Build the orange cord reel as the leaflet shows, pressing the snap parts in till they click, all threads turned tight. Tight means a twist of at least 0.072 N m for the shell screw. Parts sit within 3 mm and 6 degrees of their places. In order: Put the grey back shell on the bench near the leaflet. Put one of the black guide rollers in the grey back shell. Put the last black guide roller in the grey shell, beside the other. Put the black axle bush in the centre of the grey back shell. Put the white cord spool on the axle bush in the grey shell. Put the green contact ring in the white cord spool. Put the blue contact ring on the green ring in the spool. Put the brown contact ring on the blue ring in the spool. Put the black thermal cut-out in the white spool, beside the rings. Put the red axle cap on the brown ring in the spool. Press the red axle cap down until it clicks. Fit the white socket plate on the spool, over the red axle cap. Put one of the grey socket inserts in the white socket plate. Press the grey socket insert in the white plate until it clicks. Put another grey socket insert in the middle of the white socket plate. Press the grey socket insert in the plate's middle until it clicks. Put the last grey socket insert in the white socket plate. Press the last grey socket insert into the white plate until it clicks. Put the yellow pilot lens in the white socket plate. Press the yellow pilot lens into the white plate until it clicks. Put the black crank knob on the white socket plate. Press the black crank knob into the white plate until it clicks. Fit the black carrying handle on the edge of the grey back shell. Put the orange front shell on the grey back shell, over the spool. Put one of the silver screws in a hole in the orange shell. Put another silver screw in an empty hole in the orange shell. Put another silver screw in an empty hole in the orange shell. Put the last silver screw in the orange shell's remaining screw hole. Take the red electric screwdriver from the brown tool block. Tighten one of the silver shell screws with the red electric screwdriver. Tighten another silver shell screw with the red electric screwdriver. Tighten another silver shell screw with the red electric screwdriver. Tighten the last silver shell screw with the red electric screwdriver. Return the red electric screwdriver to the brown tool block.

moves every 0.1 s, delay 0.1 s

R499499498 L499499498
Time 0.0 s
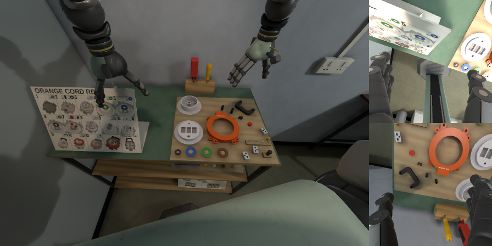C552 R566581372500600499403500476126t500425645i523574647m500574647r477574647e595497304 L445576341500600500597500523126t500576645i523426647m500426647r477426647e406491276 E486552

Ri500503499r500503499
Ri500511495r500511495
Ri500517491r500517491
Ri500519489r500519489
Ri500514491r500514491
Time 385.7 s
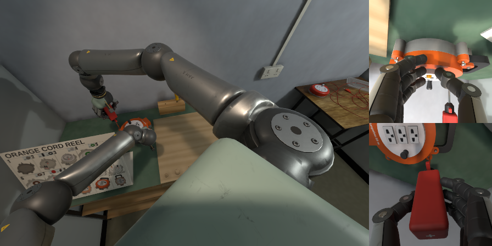C552 R396632374479596518434500425035t500472645i523524645m500526646r477520646e480548344 L432667359456573552423499436013t500516645i523485647m500485647r477485647e417590262 E454552

hold
R502507500
R502508500
hold
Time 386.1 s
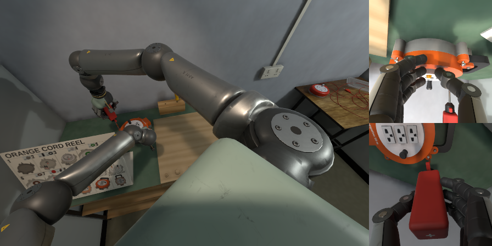C552 R396632374479596518434500425035t500472645i523524645m500526646r477520646e481548344 L432667359456573552423499436013t500516645i523485647m500485647r477485647e417590262 E454552

hold
hold
hold
hold
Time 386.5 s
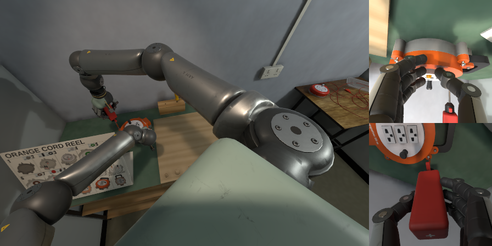C552 R396632374479596518434500425035t500472645i523524645m500526646r477520646e481548344 L432667359456573552423499436013t500516645i523485647m500485647r477485647e417590262 E454552

hold
hold
R502507500
hold
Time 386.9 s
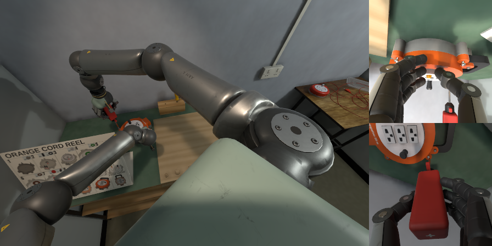C552 R396632374479596518434500425035t500472645i523524645m500526646r477520646e481548344 L432667359456573552423499436013t500516645i523485647m500485647r477485647e417590262 E454552

hold
hold
hold
hold
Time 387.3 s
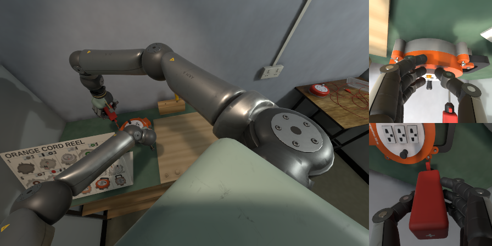C552 R396632374479596518434500425035t500472645i523524645m500526646r477520646e481548344 L432667359456573552423499436013t500516645i523485647m500485647r477485647e417590262 E454552

R501508499
hold
hold
hold
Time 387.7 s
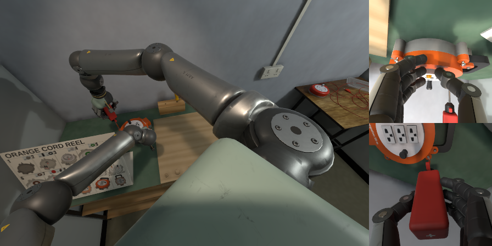C552 R395632374479596518434500425035t500472645i523524645m500526646r477520646e481548344 L432667359456573552423499436013t500516645i523485647m500485647r477485647e417590262 E454552

hold
R502507500
hold
hold
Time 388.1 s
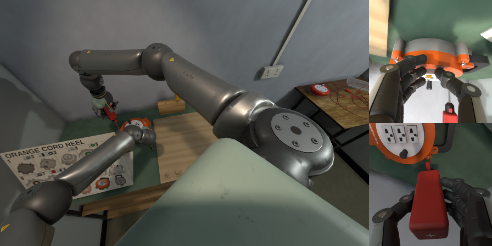C552 R396632374479596518434500425035t500472645i523524645m500526646r477520646e481548344 L432667359456573552423499436013t500516645i523485647m500485647r477485647e417590262 E454552

Lt500504503
R502507499499499499500
R502506499499498499500
R501505500
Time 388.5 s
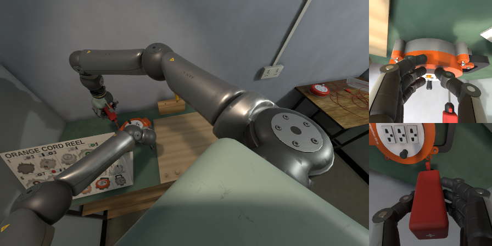C552 R396632374479596518434500425035t500472645i523524645m500526646r477520646e481548344 L432666359456573552423499436013t500516645i523485647m500485647r477485647e417590262 E454552

R501504500499499500500
R501501500
R501498500500499499500
R501494500 Lt500505502
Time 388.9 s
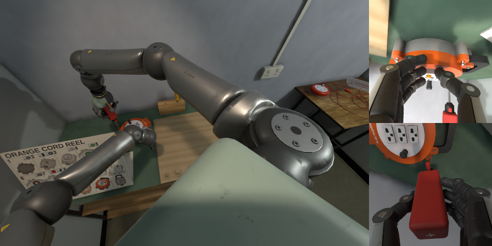C552 R396632374478596517436499423035t500472645i523524645m500526646r477520646e482548345 L432666359456573552423499436013t500516645i523485647m500485647r477485647e417590261 E454552

R501491500 L499510498
R500492500
L500510499
Lt500505502
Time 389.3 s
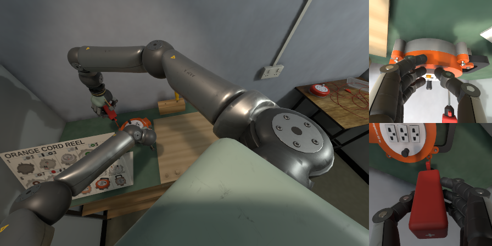C552 R396630374479596517436500423035t500472645i523524645m500525646r477520646e482547344 L433666358456573552423499436013t500516645i523485647m500485647r477485647e417590261 E454552

hold
Lt500504501
R500502500500502500500
R499505500501504499500
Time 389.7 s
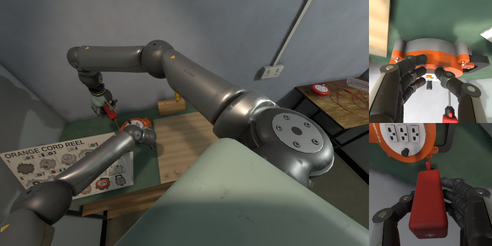C552 R396630374479596517436500423035t500472645i523524645m500525646r477520646e482547344 L433666358456573552423499436013t500516645i523485647m500485647r477485647e417590261 E454552

R499506499
R500506499501501500500 Lt500504502
R501506500
R501506500
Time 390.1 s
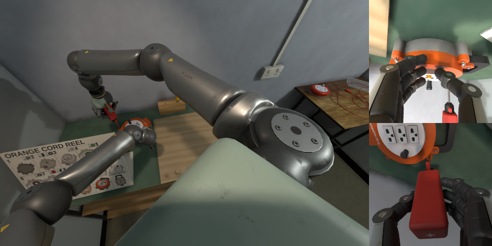C552 R396633374480596519433501426035t500472645i523524645m500525646r477520646e480548343 L433667358456573552423499436013t500516644i523485647m500485647r477485647e418590261 E454552

R501507499 L500510498
Lt500504503
R500507499
L500511498
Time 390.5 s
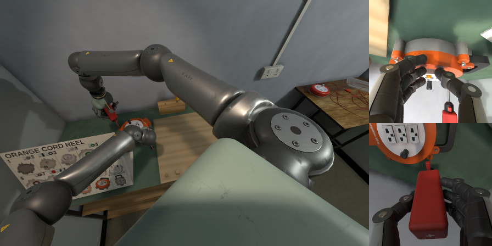C552 R396633374480596520433501426035t500472645i523524645m500525646r477520646e480549343 L432667359456573552423499436013t500516644i523485647m500485647r477485647e417590261 E454552

hold
R501508500
hold
hold
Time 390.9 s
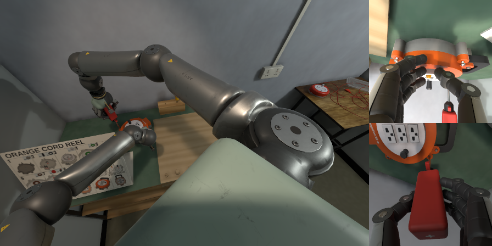C552 R395633375480596520434502425035t500472645i523523645m500525645r477520646e480549343 L432667359456573552423499436013t500516645i523485647m500485647r477485647e417590262 E454552

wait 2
Rm500481495r500490497
Lt500505503
hold
Lt500506503
hold
L500511499
Lt500506502
hold
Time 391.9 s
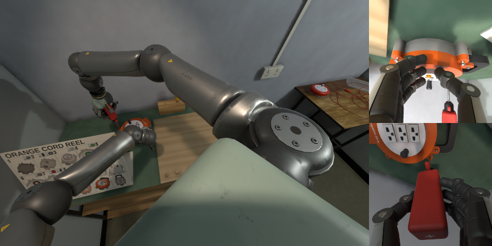C552 R395633375480596520435502424035t500472645i523523645m500525645r477519645e479549343 L432666359456573552423499436013t500516645i523485647m500485647r477485647e417590262 E454552

hold
hold
hold
hold
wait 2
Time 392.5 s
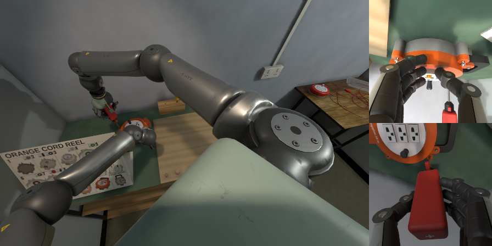C552 R395633375480596520435502424035t500472645i523523645m500526645r477519645e479549343 L432667359456573552423499436013t500517645i523485647m500485647r477485647e417590262 E454552

Lt500505502
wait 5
R501508499
hold
hold
Lt500504503
hold
hold
R501507500499498499500
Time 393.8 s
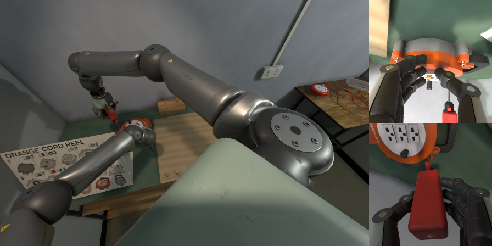C552 R395633374480596520435502424035t500472645i523523645m500525645r477519645e480549343 L432667359456573552423499436013t500516645i523485647m500485647r477485647e417590262 E454552

R501506500499495500500
R501506500499494500500
R501504500499494500500 Lt500505502
R501501499t500533486r500491497
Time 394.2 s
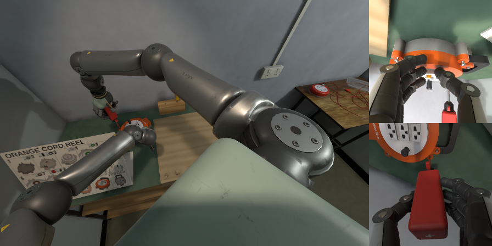C552 R395633374479596518441502419035t500472645i523524645m500525645r477519646e480549344 L432666359456573552423499436013t500516645i523485647m500485647r477485647e417590262 E454552

R501498500
R501490500
R503481501500499500500 L499510498
R510474504500496500500 Lt500504502
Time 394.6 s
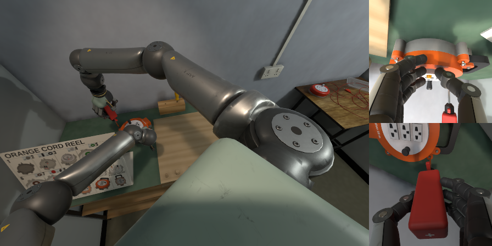C552 R396631374478596517443501418036t500472645i523524645m500526646r477519646e482547344 L433666358456573552423499436013t500516645i523485647m500485647r477485647e418590261 E454552

R519472506500492500500
R530475509500488500500
R539481510499484500500 Lt500505502
R545487507499482500500
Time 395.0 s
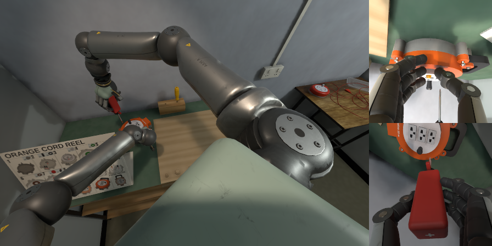C552 R406620377476596514455502411036t500472645i523524645m500526646r477519646e493541351 L433666358456573552423499436013t500516645i523485647m500485647r477485647e417590261 E454552

R545491499499482500500
R536495484499482500500e541495513
R524497469500483500500e528494507
R508498459500483499500e510497502
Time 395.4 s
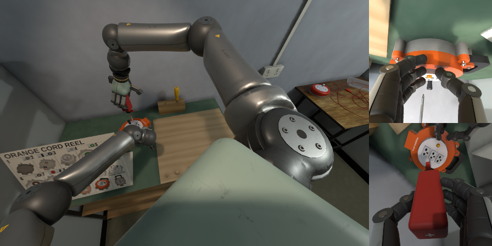C552 R423616374473596506481501402036t500472645i523524645m500526646r477519646e514538359 L432666358456573552423499436014t500517645i523485647m500485647r477485647e416589260 E454552

R494501455499482499500e495501499
R485507457499482500500e486503497
R484513461500483500500 Lt500504502
R489519473500486499500 Lt500504502
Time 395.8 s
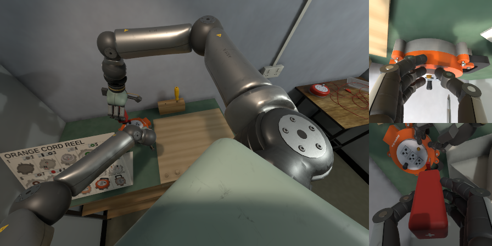C552 R421618355473596498508501400035t500472645i523524645m500526646r477519646e515537360 L432666358456573552423499436013t500516644i523485647m500485647r477485647e417589261 E454552

R493523484500488500500
R496521493499491500500
R499516498499494500500
R500508500500497500500
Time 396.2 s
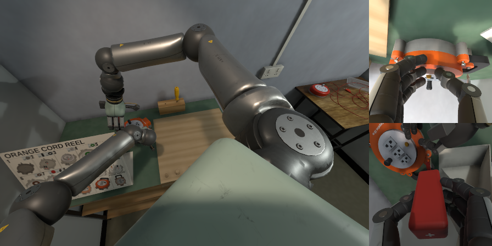C552 R419628349474596493524500403035t500472645i523524645m500526646r477519646e510542359 L432666358456573552423499436013t500516644i523485647m500485647r477485647e417590261 E454552

hold
hold
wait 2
R500499500
R500502501501500500500
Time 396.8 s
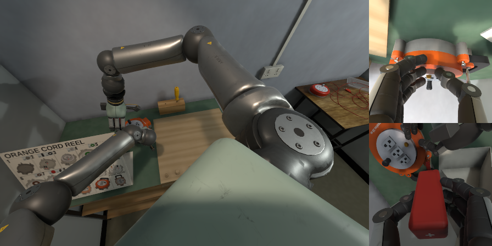C552 R419629349474596493526500403035t500472645i523524645m500526646r477519646e510543359 L432666358456573552423499436013t500516644i523485647m500485647r477485647e417589261 E454552

R501506502502500500500
R501507501502500500500
R500506500 Lt500504503
R500506500
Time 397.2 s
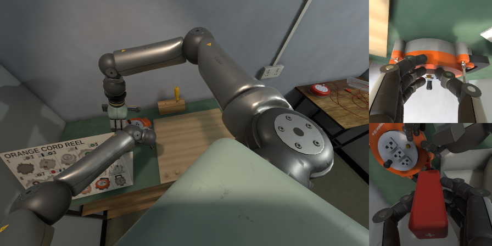C552 R419632350474596495526502403035t500472645i523524645m500526646r477519646e510544359 L432666358456573552423499436013t500516644i523485647m500485647r477485647e417589261 E454552

R500507500
hold
R501508500 Lt500505502
hold
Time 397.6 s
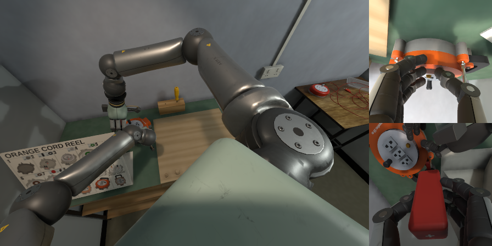C552 R418632350473596495526502403035t500473645i523524645m500526646r477519646e509544359 L432666359456573552423499436013t500516645i523485647m500485647r477485647e417590261 E454552

R501507500
hold
hold
R501507500
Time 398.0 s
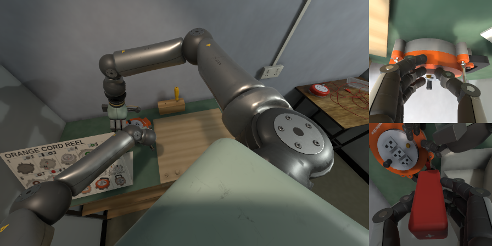C552 R418632350473596495526502403035t500473645i523524645m500526646r477519646e509544359 L432666359456573552423499436013t500516645i523485647m500485647r477485647e417590261 E454552

hold
R501507500 Lt500506502
hold
R501507500
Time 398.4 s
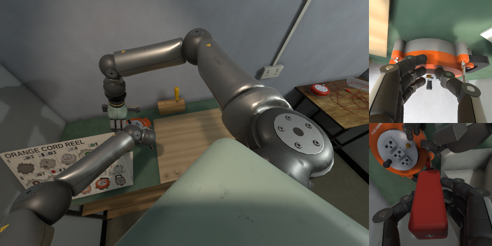C552 R418632350473596495526502403035t500473645i523524645m500526646r477519646e509544359 L432666359456573552423499436013t500516645i523485647m500485647r477485647e417590261 E454552

hold
hold
R501507500
hold
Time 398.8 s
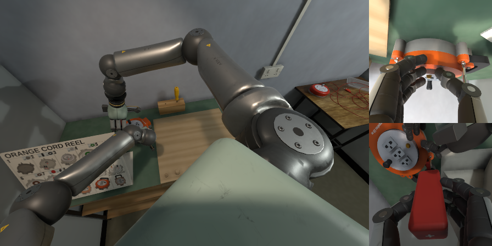C552 R418632350473596495526502403035t500473645i523524645m500526646r477519646e509545359 L432666359456573552423499436013t500516645i523485647m500485647r477485647e417590261 E454552

R501507500
hold
Lt500505502
R501507499
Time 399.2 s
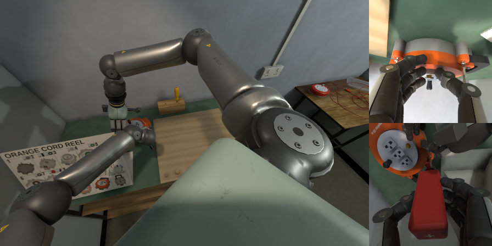C552 R418632350473596495526502403035t500473645i523524645m500526646r477519646e509545359 L432666359456573552423499436013t500516645i523485647m500485647r477485647e417590261 E454552

hold
R501507500
hold
R501507500
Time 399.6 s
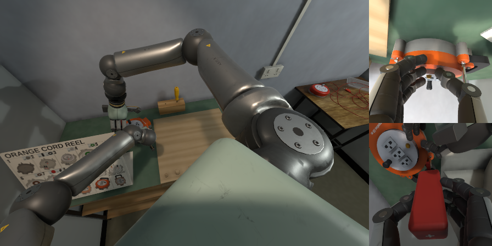C552 R418633350473596495526502403035t500473645i523524645m500526646r477519646e509545359 L432666359456573552423499436013t500516645i523485647m500485647r477485647e417590261 E454552

hold
hold
R501508500
hold
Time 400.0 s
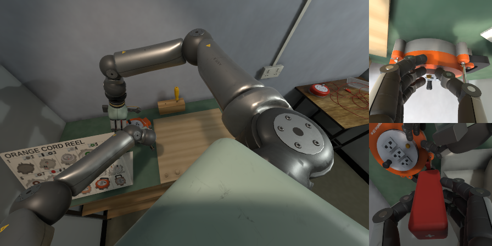C552 R418633350473596495526502403035t500473645i523524645m500526646r477519646e509545359 L432666359456573552423499436013t500516645i523485647m500485647r477485647e417590261 E454552

R501507500
L500511498
hold
hold
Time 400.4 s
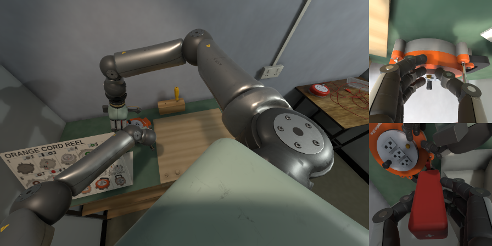C552 R418633350473596495526502404035t500473645i523524645m500526646r477519646e509545359 L432666359456573552423499436013t500516644i523485647m500485647r477485647e417590261 E454552

R501507500
Lt500505503
R501507500
hold
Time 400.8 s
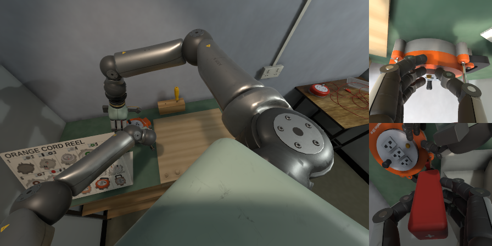C552 R418633350473596495527502404036t500472645i523524645m500526645r477519646e509545359 L432666359456573552423499436013t500516645i523485647m500485647r477485647e417590261 E454552

hold
hold
hold
hold
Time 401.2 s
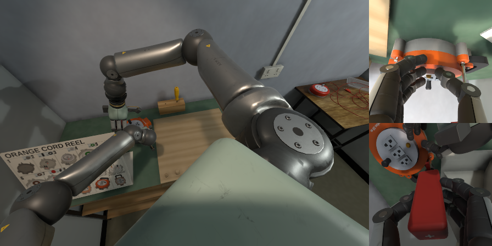C552 R418633350473596495528503404035t500472645i523524645m500526645r477518645e509545359 L432666359456573552423499436013t500516645i523485647m500485647r477485647e417590261 E454552

R501506500500497499500
R501505500500492499500 L499511499t500505502
R501504500499490499500 L499510499
R501503500499491500500m500481495r500493498
